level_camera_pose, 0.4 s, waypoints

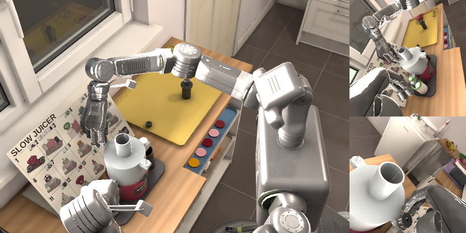R -225 936 763, 0 100 0, -16 0 -99, 34, tips 15 22 124, 24 71 126, 6 71 125, -10 40 66, -21 39 60. L -146 804 429, 0 100 1, 7 0 -100, 32, tips 15 -23 124, 24 -70 125, 6 -70 125, -10 -40 66, -22 -39 59. Base. Camera 1957, 0 74 68, 100 0 0
R444734441500600500484500401034t500500500i500500500m500500500r500500500l500500500 L464701357500600501507500400032t500500500i500500500m500500500r500500500l500500500 B500500500

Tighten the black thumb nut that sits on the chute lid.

R444734440500600500522500402034 L464701357500600500507500400032l501500499
